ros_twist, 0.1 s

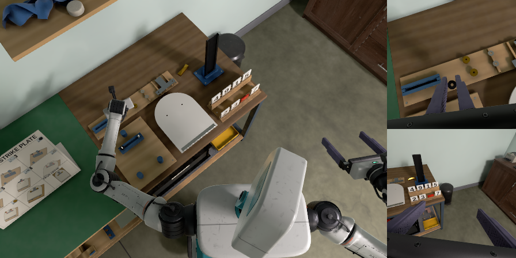R 300 -354 439, 82 14 -56, 15 -99 -3, 128. L 595 525 99, 39 20 -90, 45 -89 0, 20. Base. Camera -6 170 1388, 35 0 -94, -3 -100 -1

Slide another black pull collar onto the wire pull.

right_twist: {linear: {x: 0.000, y: 0.000, z: 0.000}, angular: {x: 0.00, y: 0.00, z: 0.00}}
right_gripper: {position: 0.128}
left_twist: {linear: {x: -0.195, y: -0.130, z: 0.003}, angular: {x: 0.00, y: -0.02, z: -0.07}}
left_gripper: {position: 0.015}
cmd_vel: {linear: {x: 0.000, y: 0.000}, angular: {z: 0.00}}
